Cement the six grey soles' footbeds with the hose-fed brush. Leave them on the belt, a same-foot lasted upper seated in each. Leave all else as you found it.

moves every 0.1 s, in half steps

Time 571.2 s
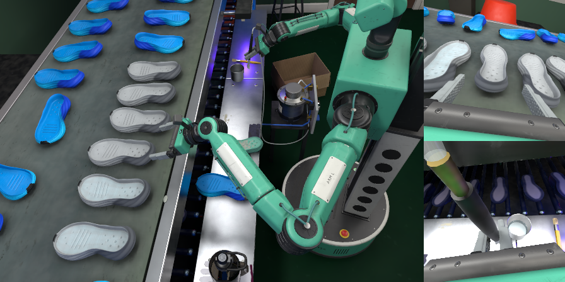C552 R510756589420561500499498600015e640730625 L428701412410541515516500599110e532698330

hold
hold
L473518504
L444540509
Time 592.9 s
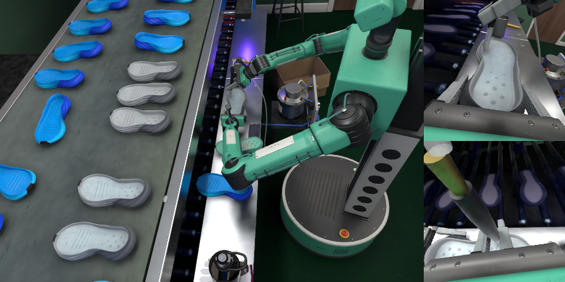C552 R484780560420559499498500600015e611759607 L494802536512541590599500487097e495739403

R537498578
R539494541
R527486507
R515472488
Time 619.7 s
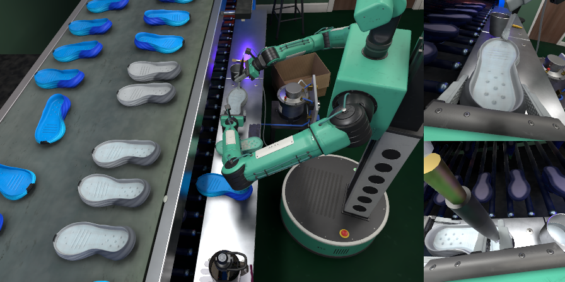C552 R496773569420560500499498600015e621755612 L494803536511541590599500488097e495739402

R499458521
R499478515
R501490504
hold
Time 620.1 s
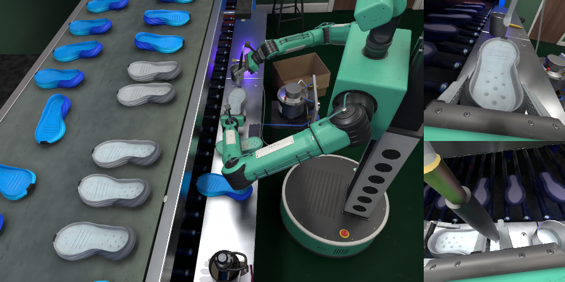C552 R495767572420560500499498600015e621751615 L494803536511541590599500488097e495739402

hold
hold
R525480525 L501498498502500501490
R549460554 L501496498
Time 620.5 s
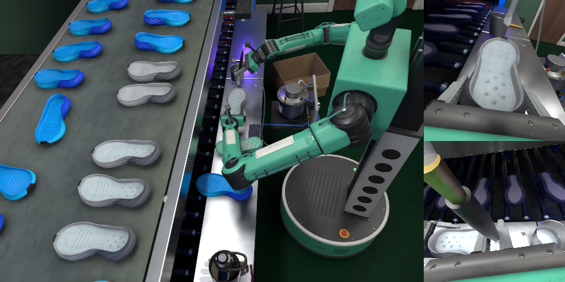C552 R497766574420560500499498600015e623749616 L494803536511541591599500488097e495739402

R565448570 L503488499
R563450570 L503474499
R546462551 L501446492504500499500
R527478528 L501416484511498499500
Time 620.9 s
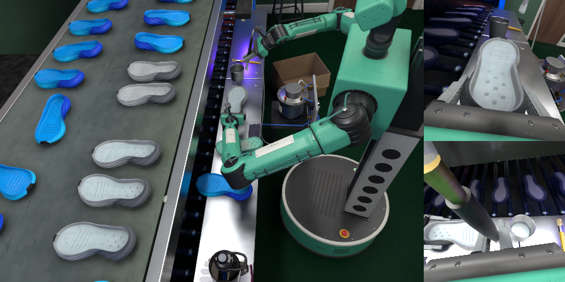C552 R509757588420560500499498600015e638735623 L494798535511540591599500488097e494736401

R511490510 L499394472518496502500
R504494501 L500384462525494502500
L501374454531492502500
L503370448535492501500
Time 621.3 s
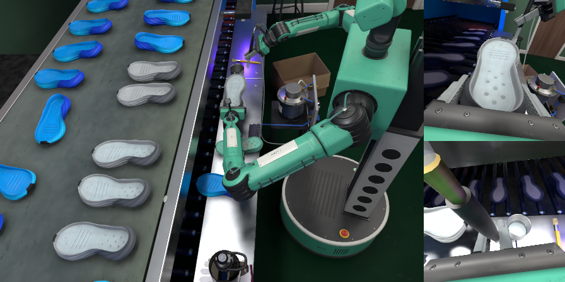C552 R510756589420560500499498600015e640733624 L493774529506525597600502493097e497734386

L501368446537490502500
L500368443537490502500
L498368442537490502500
L492370441535486501500
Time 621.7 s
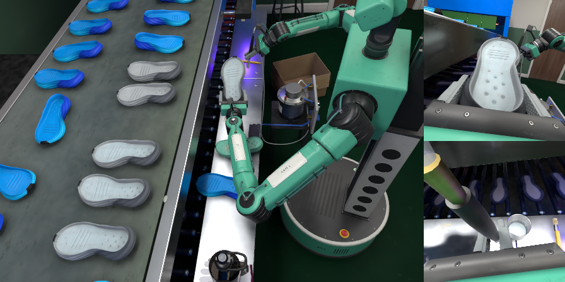C552 R510756589420560500499498600015e640733624 L493747517499500600600505501097e508743370

L478378440529478501500
L462386437522470503500
L444398435514460503500e519488462
L426408431506450500500e505470466
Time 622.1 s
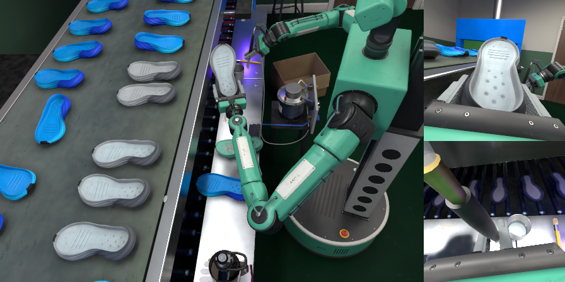C552 R510756589420560500499498600015e640733624 L485724505478485596597505523097e515744361

L412414428502442501500e493454470
L407418425498438499500e484444480
L406420422498438499500
L404422421496438499500
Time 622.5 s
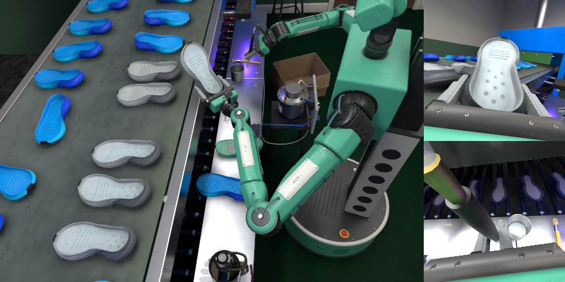C552 R510756589420560500499498600015e640733624 L466707489440486579579505561097e513733356

L404424421496438499500
L407430420495438496500
L408450421494442487500
L412476424492448478500
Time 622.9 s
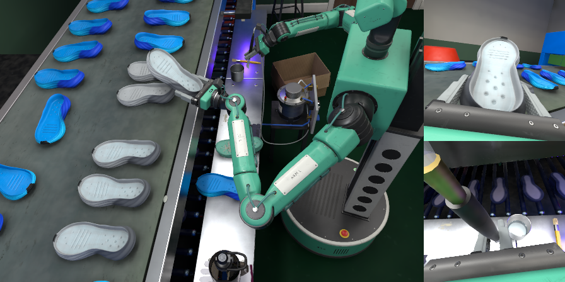C552 R510756589420560500499498600015e640733624 L446694473412492547546506588097e507725359

L413510427492456466500
L415536432493462458500
L422556438494468454500
L429568449496474454500
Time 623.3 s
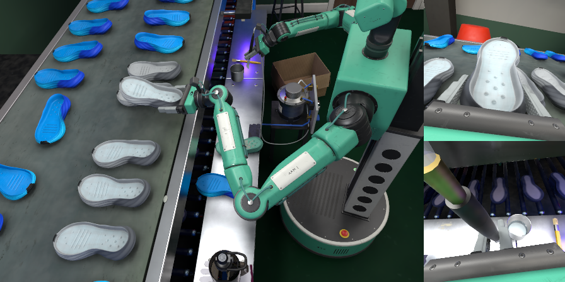C552 R510756589420560500499498600015e640733624 L428700459404521520520502598097e503720363

L437568460498482463500
L446564473498488474500
R503498499 L456554485500492487500
L468546496499496496514
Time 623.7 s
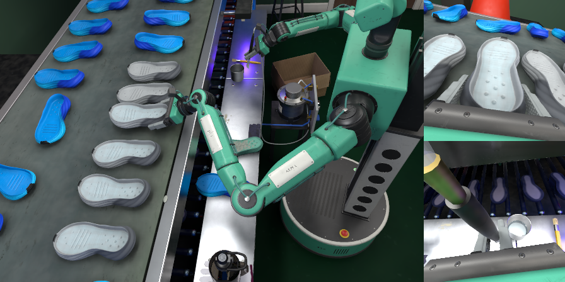C552 R510756589420560500499498600015e640733624 L416714453409540510510500599097e501721366

L481536500
L489526501500500500500
L496514499
hold
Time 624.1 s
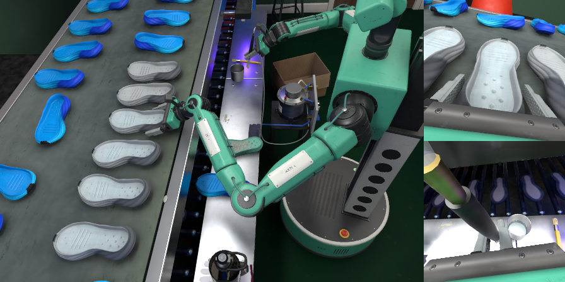C552 R510756589420560500499498600015e640733624 L413720453409541509510500600110e501723367

hold
hold
hold
hold
L524476498
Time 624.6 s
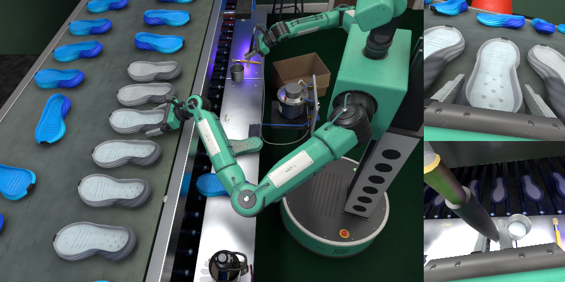C552 R510756589420560500499498600015e640733624 L413720453409541509510500600110e501723367

L547454497
L565438503
L569438515
L566448543500502500500
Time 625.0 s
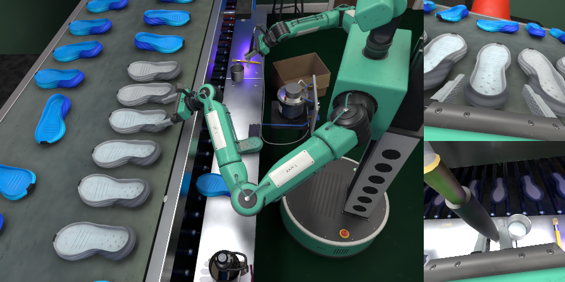C552 R510756589420560500499498600015e640733624 L426708455409541509510500600110e501720366

L560458573
L552472602500502500500
L548478615500502500500
L542482607500504500500
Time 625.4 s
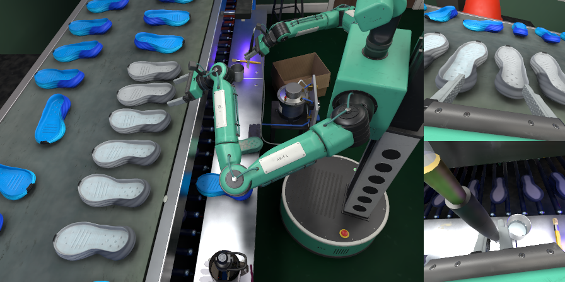C552 R510756589420560500499498600015e640733624 L437702476409541511512500599110e493719383

L537486586
L522492547
L508496515
L501498498
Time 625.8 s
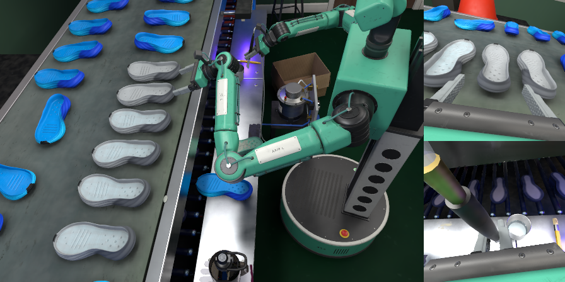C552 R510756589420560500499498600015e640733624 L440701485409541511513500599110e489718394

hold
L496502499
L473520504
L447540508
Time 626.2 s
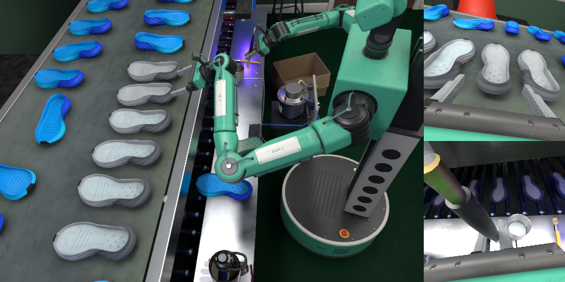C552 R510756589420560500499498600015e640733624 L437704486409541511513500599110e490719394

L427554511
L422556512
L429552512
L440542509
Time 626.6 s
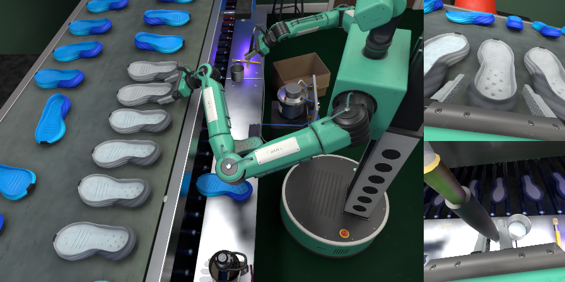C552 R510756589420560500499498600015e640733624 L421715489409541511513500599110e490723396

L458526505
L477514501502500501460
L490506499502500501460
L496502499500500500462
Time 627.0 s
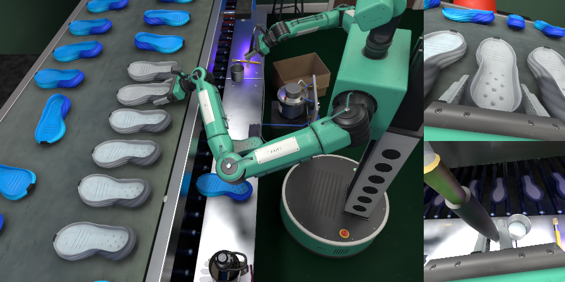C552 R510756589420560500499498600015e640733624 L416719490409541512513500599094e490724397

hold
hold
hold
hold
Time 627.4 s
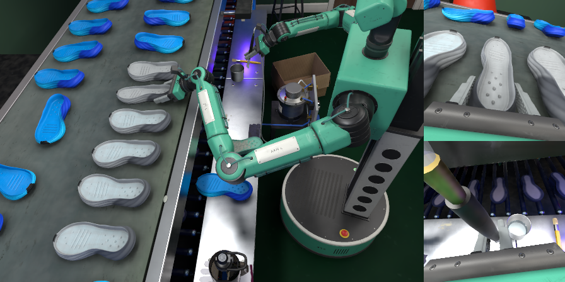C552 R510756589420560500499498600015e640733624 L416719490409541512513500599070e490724398

hold
hold
L514480496502502501495
L528458497503502503500
L547434505508504509500
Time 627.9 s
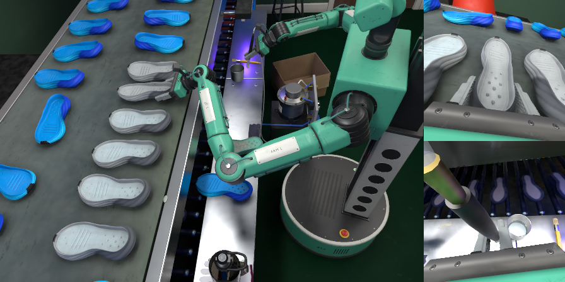C552 R510756589420560500499498600015e640733624 L419714490409540513514499599070e490723397

L564426517514508515500
L578418526522512522500
L588416532527514528500
L595424538528520530500
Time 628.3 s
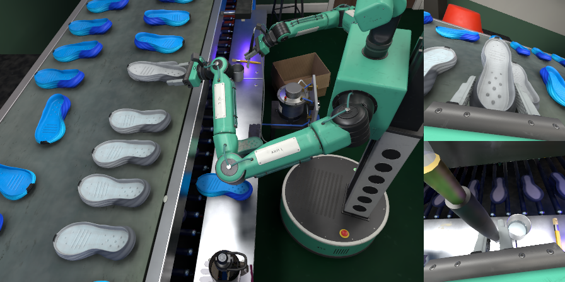C552 R510756589420560500499498600015e640733624 L436697496406521526524486596070e490722396

L598440541528526530500
L597472539521534530500
L595506536514540528500
L594544534506550525500
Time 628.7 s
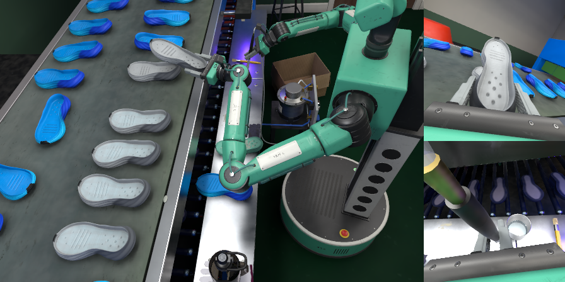C552 R510756589420560500499498600015e640733624 L454693503412500548547481586070e493728392

L594570534500556525500
L595588532496560526500
L597594532494562525500
L597600531492562525500
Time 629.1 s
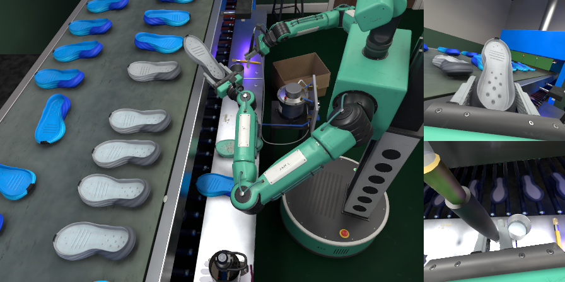C552 R510756589420560500499498600015e640733624 L476711512445487583584495555070e502737377

L596602528492560523500
L585608529489556520500
L570612532485550514500
L551618536478542508500
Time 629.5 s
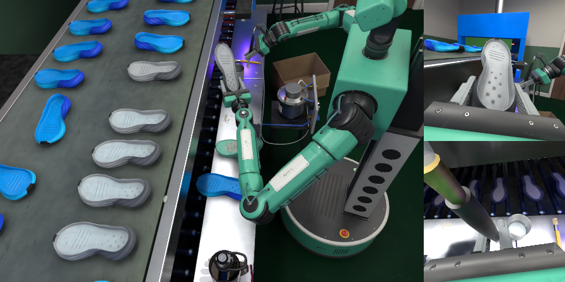C552 R510756589420560500499498600015e640733624 L493734518482490598598509519070e509746371

L533624539472534501500
L513630542467524497500
L500632544462518494500
L496632543461516491500
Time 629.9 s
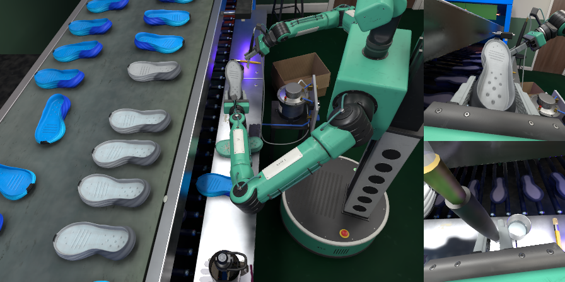C552 R510756589420560500499498600015e640733624 L496761527500514599600508499070e502739379

L495630540461514491500
L496626537466512493500
L496614530472510495500
L497600520479506495500
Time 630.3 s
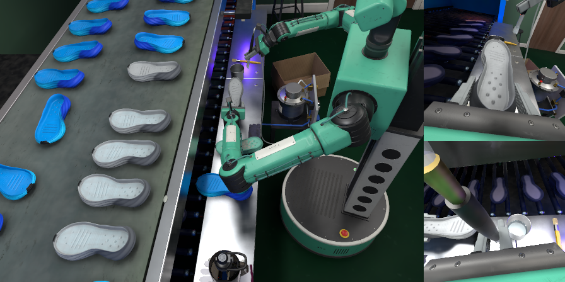C552 R510756589420560500499498600015e640733624 L495787534510536593599501489070e493731395

L498584512484504497500
L501568504
L502552501498502499523
L501534498
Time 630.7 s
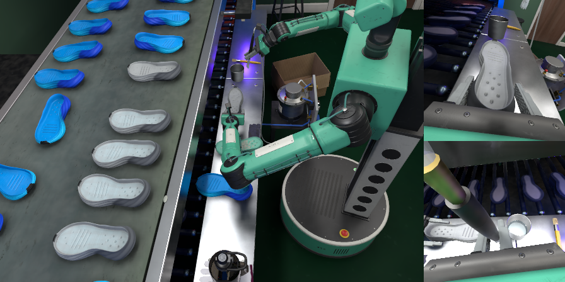C552 R510756589420560500499498600015e640733624 L494801536512541590599499487087e494737402

L501516498
L501508498
hold
hold
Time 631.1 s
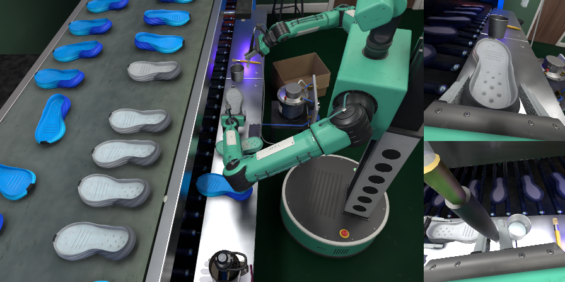C552 R510756589420560500499498600015e640733624 L494802536512540591599500487093e496740402

hold
hold
hold
hold
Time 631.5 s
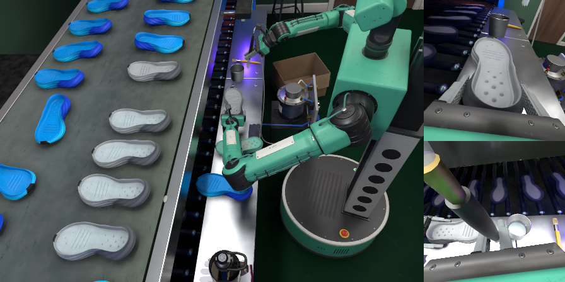C552 R510756589420560500499498600015e640733624 L494802536511540591599501487093e495740402

L505500497499500497497
L503500497498500499496
L503498497500500500509
L503498499
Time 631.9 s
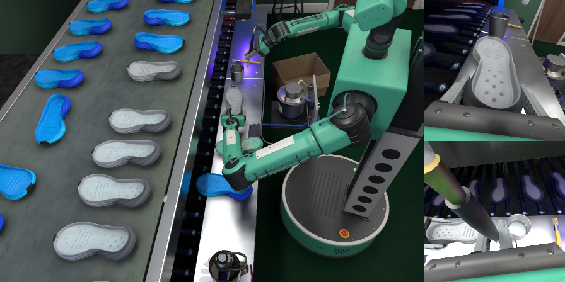C552 R510756589420560500499498600015e640733624 L494803536511541591599500488091e495739402

hold
R501498496
R487508477
R466524444
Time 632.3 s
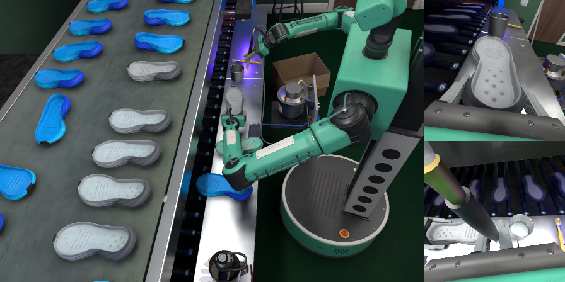C552 R508757586420560500499498600015e639735623 L495803536511541591599500488092e495740402

R445536418
R436542403e402582452
R440548396e405578445
R451552395
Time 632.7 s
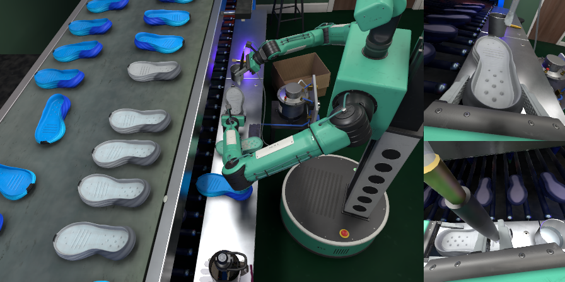C552 R495767566420560500499498600015e620751614 L494803536512541591599500487092e495739402

R467556404
R477554416
R487546437
R496538456
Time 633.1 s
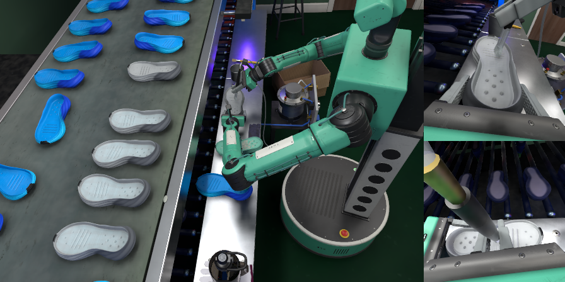C552 R491778551420560500499498600015e611764603 L494803536511541591599500487092e495739402

R501522477
hold
hold
hold
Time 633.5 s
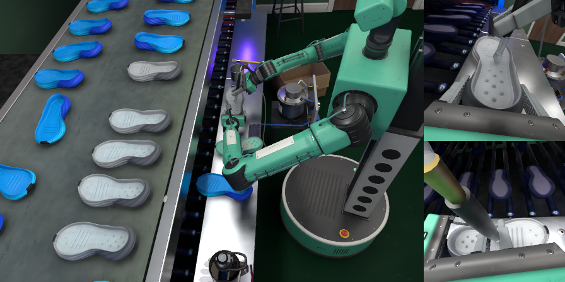C552 R491780549420560501499498600015e610766600 L494803536511541591599500488093e495740402

hold
hold
R492506556499500497500
R485508609e525452551
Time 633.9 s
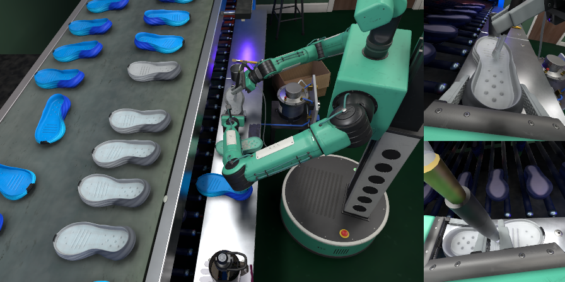C552 R489780555420560500499499600015e611765602 L494803536511541591599500488093e495740402

R504506632501500498500
R533502610
R544498553
R532500492
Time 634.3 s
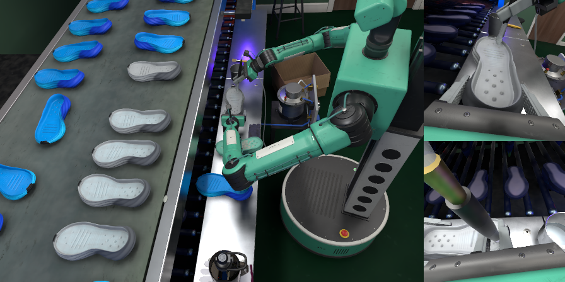C552 R494780572420560500499499600015e622755612 L494802536511541591599500488093e495739402

R489502433
R453502394
R462494361e410556430
R496492343
